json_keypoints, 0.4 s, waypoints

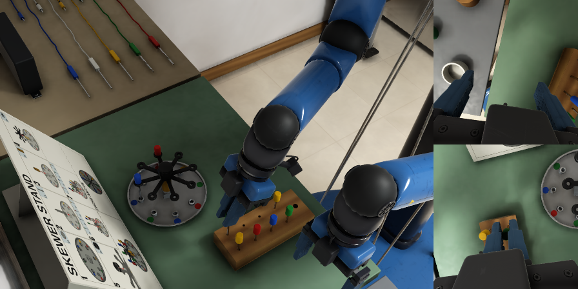R 618 -37 113, 38 -3 -93, -10 -100 0, 12. L 563 160 131, 17 0 -99, 0 -100 0, 94. Base. Camera 970 361 954, -40 -50 -77, -80 59 3
{"right": {"points": [572.5, -33.1, 223.6, 619.2, -20.8, 112.6, 616.1, -53.1, 112.4]}, "left": {"points": [542.8, 160.0, 249.1, 563.2, 103.2, 130.8, 563.2, 217.2, 131.0]}, "base": [0.0, 0.0, 0.000]}

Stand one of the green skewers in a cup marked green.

{"right": {"points": [591.0, -48.4, 254.6, 637.2, -42.2, 143.5, 635.2, -62.6, 143.4]}, "left": {"points": [542.5, 160.1, 249.3, 563.0, 103.3, 131.0, 563.0, 217.3, 131.1]}, "base": [-0.1, 0.0, 0.000]}
